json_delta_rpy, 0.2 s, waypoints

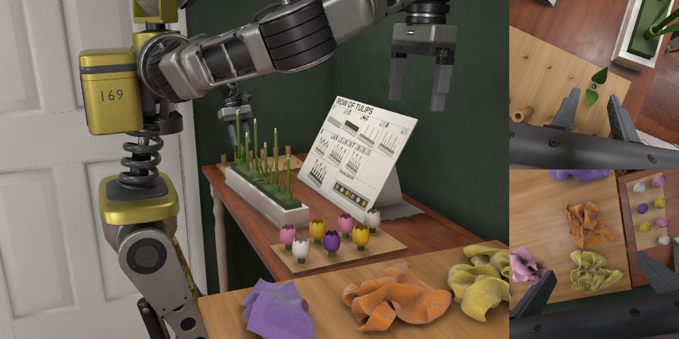R 418 -400 393, -8 0 -100, 0 100 0, 110. L 351 501 112, 8 -39 -92, -98 -20 0, 39. Base. Camera -81 -1122 546, 27 91 -31, 96 -29 -4

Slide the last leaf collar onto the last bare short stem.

{"right": {"position": {"x": -0.1, "y": 0.0, "z": -0.1}}, "left": {"position": {"x": 0.0, "y": 0.0, "z": -14.0}, "rotation": {"roll": 0.0, "pitch": 0.0, "yaw": -0.1}}, "base": {"forward": -0.2, "left": 0.0, "turn_left": 0.0}}
